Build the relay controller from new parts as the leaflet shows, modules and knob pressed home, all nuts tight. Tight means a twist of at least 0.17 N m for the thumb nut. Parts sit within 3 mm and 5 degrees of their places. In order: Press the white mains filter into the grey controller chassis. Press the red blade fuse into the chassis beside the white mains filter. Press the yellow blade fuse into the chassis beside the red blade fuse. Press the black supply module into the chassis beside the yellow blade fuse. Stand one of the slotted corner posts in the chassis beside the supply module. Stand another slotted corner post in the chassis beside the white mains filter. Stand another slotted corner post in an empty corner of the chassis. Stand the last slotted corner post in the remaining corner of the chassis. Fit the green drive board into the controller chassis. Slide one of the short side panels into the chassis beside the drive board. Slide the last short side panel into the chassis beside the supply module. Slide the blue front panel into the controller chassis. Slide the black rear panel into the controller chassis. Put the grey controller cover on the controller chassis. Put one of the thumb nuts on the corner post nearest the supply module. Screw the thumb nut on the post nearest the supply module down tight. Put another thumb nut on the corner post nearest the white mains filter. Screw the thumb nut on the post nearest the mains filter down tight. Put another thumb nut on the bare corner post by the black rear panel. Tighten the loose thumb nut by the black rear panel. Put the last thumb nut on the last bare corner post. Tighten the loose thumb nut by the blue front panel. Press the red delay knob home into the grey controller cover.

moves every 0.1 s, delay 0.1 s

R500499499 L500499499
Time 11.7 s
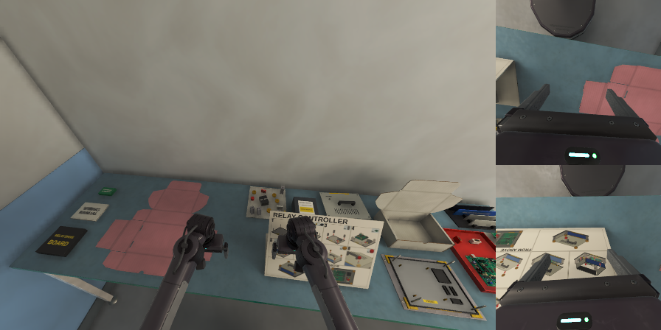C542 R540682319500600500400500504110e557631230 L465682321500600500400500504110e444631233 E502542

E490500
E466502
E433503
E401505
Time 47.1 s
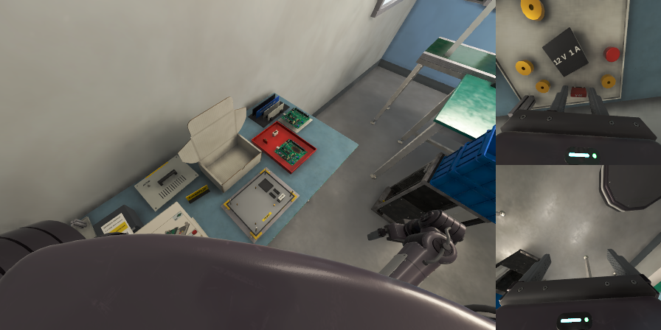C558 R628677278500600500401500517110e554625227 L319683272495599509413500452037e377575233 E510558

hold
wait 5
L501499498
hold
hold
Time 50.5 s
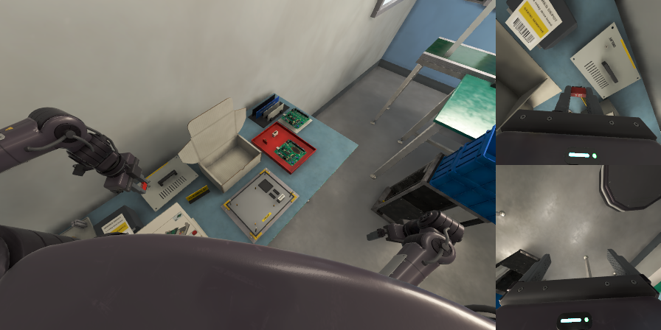C558 R627678278500600500401500517110e553625227 L418642316510599499510500599028e372552259 E510558

L560497508501544499500
L559498507501544499500
Re501501500 L559500505500544500500e530497562
L560502504500543500500e538495562
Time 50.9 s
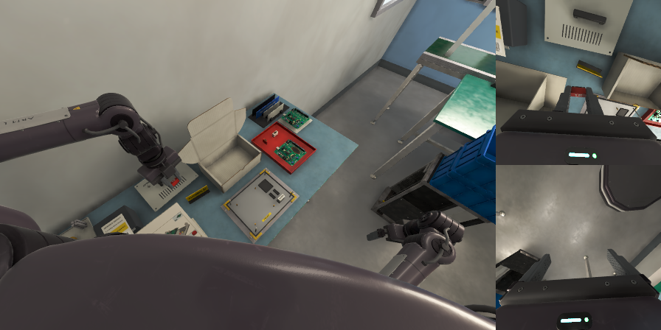C558 R627678278500600500401500517110e553625226 L444642320507599492571500570028e382551285 E510558

L560503504500542500500e546493559
L560506503500541500500e554491555
L559509502500540499500e559495547
L558511502501539499500e563499539
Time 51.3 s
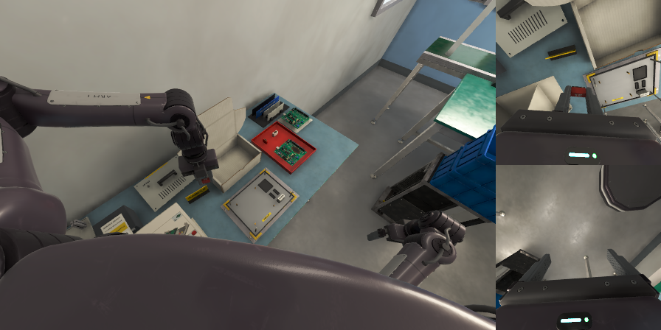C558 R627677278500600500401500517110e553625226 L470644322501599489599500514028e404547309 E510558

L558514502501537499500
L557517502500536500500
L556520501500534500500
L556520501501531499500
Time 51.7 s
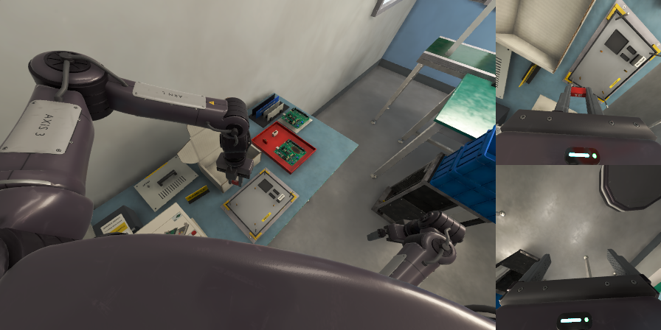C558 R627678278500600500401500517110e552625226 L495652323495599490591500459028e433550320 E510558

L555521501501529499500
L554522501500526499500
L547525501500517499500
L539529501501507499500
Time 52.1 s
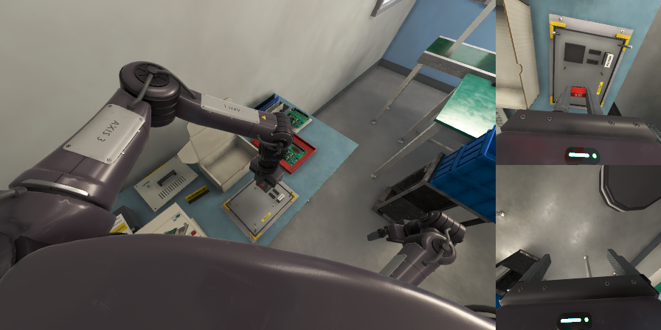C558 R627678278500600500401500517110e552625226 L519663324492599491571499429028e460557320 E510558

L525532501501502499500
L512532500
L504524500
L500514499
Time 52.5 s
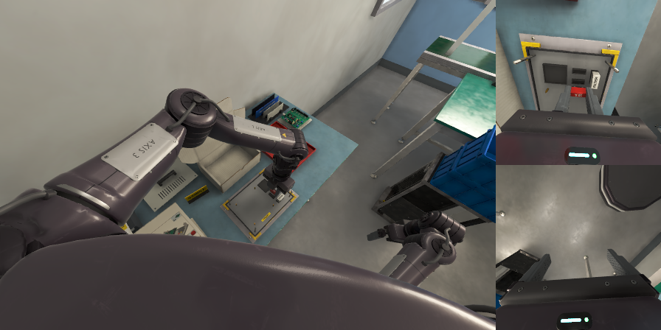C558 R626678278500600500401500517110e552625226 L527676324493599492569499428028e471566315 E510558

L498506499
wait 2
L499499499
hold
L498500499
L497500499
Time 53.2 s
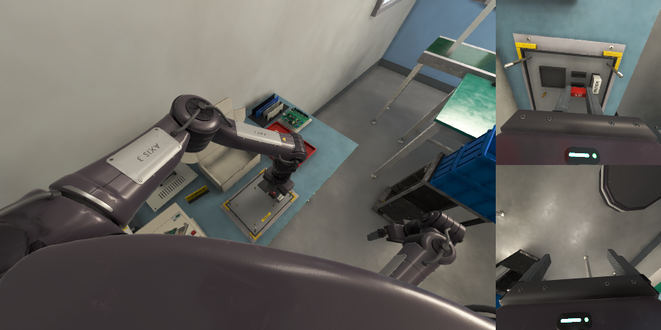C558 R627678278500600500401500517110e552625226 L527678324493599492569500428028e472567315 E510558

hold
hold
hold
L499502500
L499504500
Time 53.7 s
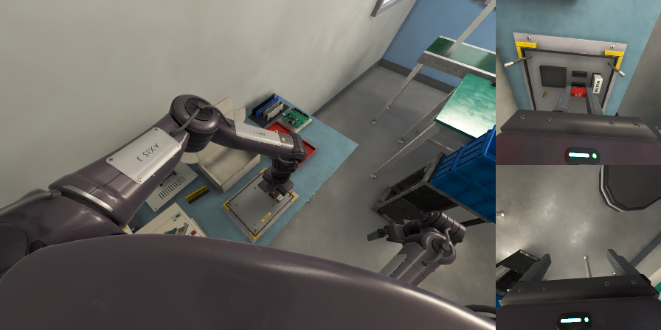C558 R627678278500600500401500517110e552625226 L526678324493599492569500428028e471567315 E510558

L499506499
L499507499
L499508499
L499509499
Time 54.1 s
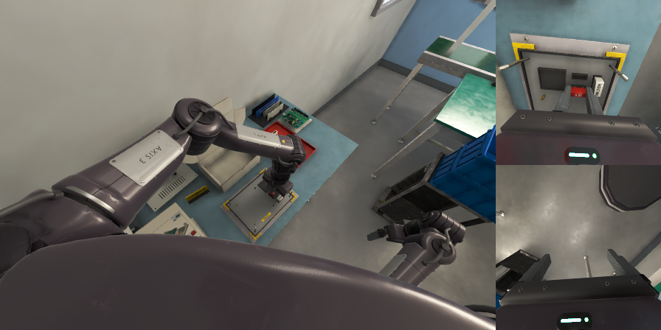C558 R627678278500600500401500517110e552625226 L526681325493599492569500428028e473569314 E510558

L499513499500500500500
L499515499
L498516499
hold
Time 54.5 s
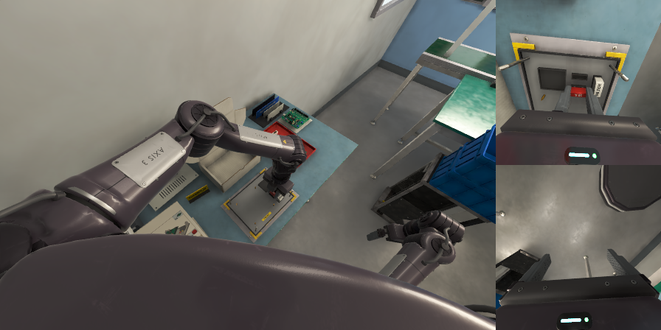C558 R627678279500600500401500517110e553626228 L527681326492599492569500428028e474570315 E510558

hold
hold
L498513499
L498510499
L499503499
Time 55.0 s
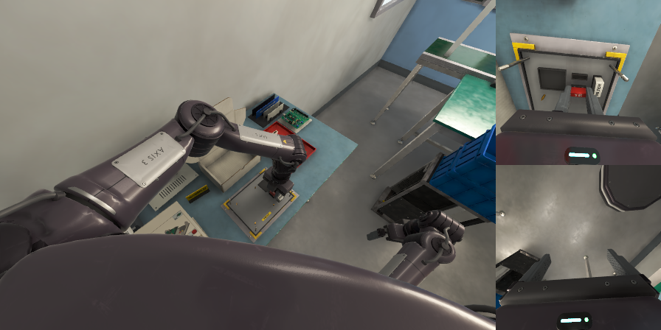C558 R627678279500600500401500517110e553626227 L527680326492599492569500428028e474569315 E510558

L499497499
L498493498
L498491497
L498494497
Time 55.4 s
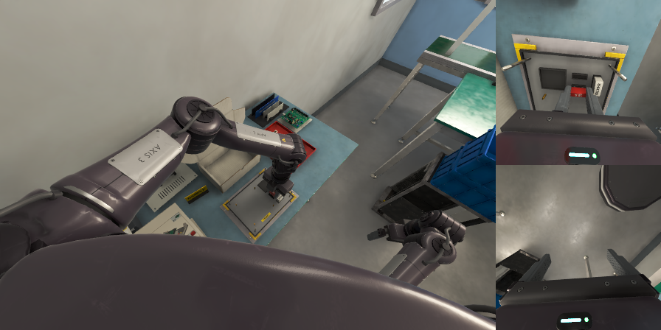C558 R627678278500600500401500517110e552625226 L526678324493599492569500428028e471567314 E510558

hold
hold
hold
hold
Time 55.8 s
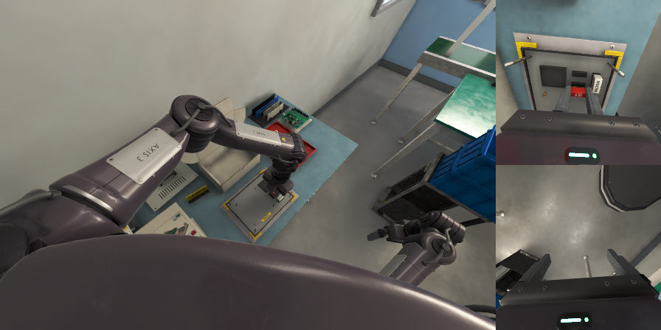C558 R627678278500600500401500517110e552625226 L526678324493599492569500428028e471567315 E510558

hold
L499502500
L499504500
L499506500
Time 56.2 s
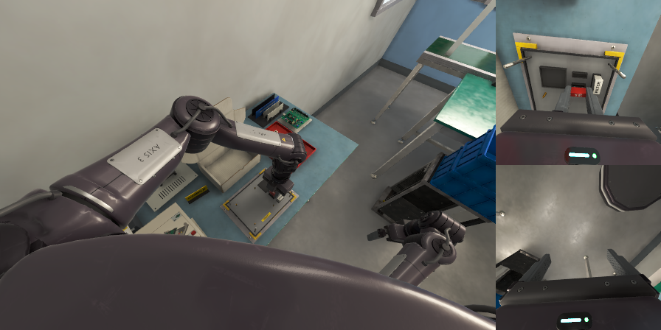C558 R627678278500600500401500517110e552625226 L526679325492599492569500428028e472568314 E510558

L499507500
L499508499
L499509498
L499512499
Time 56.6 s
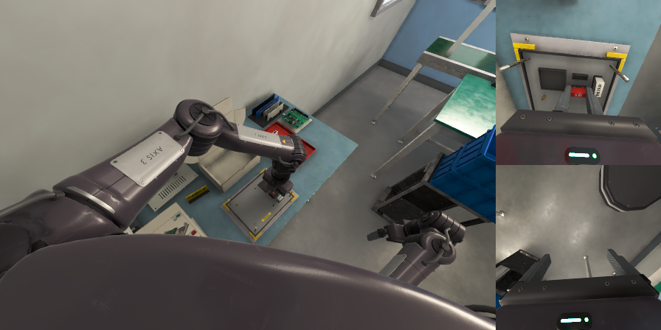C558 R627678278500600500401500517110e552625227 L527681326493599493569500428028e473569314 E510558

L499515499
hold
hold
hold
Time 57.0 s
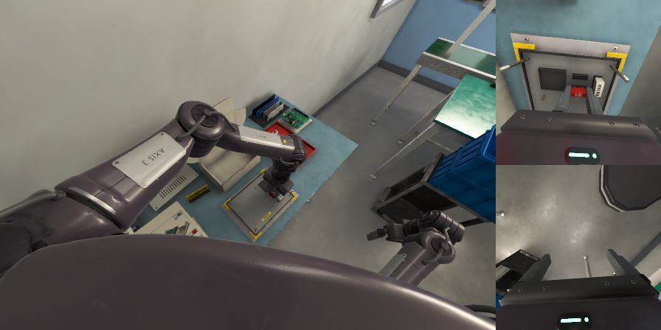C558 R627678279500600500401500517110e553626228 L527681326492599492569500428028e474570315 E510558

hold
L499513498
L499509498
L499503498
L499496498
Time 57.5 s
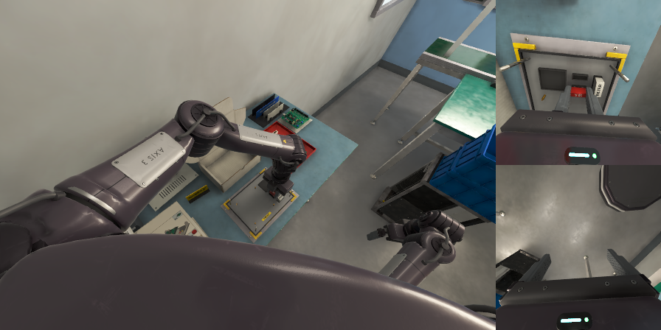C558 R627678279500600500401500517110e553626227 L527680326492599492569500428028e473569314 E510558

L499493498
L498491497
hold
hold
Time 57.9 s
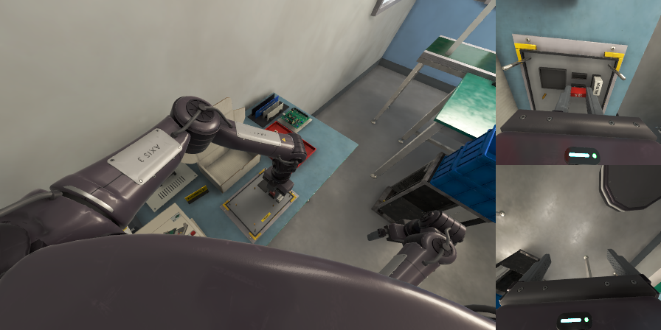C558 R627678278500600500401500517110e552625226 L526678324493599492569500428028e471567315 E510558

hold
hold
L499501500
L498502500
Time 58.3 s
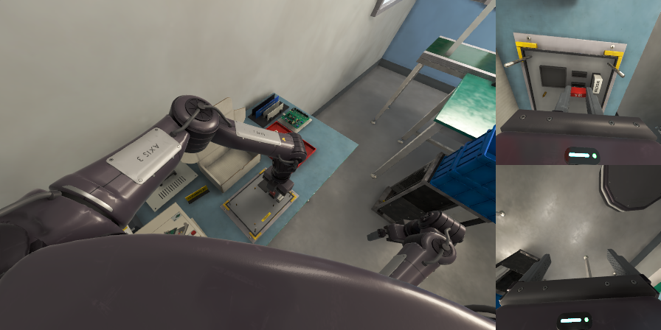C558 R627678278500600500401500517110e552625226 L526678324492599492569500428028e471568315 E510558

L498503499
L499503499
L499503499
L499502499
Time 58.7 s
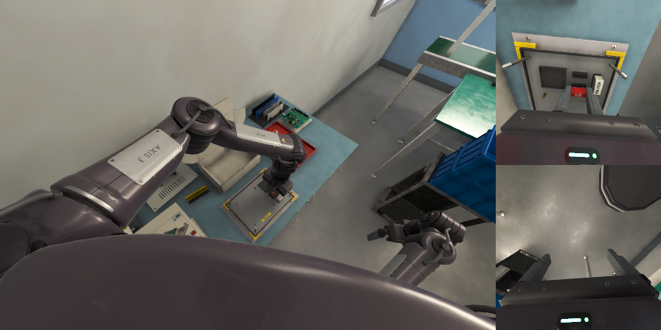C558 R627678278500600500401500517110e552625226 L526680324492599492569500428028e472569314 E510558

hold
hold
L499500499
L499501499
L499501499
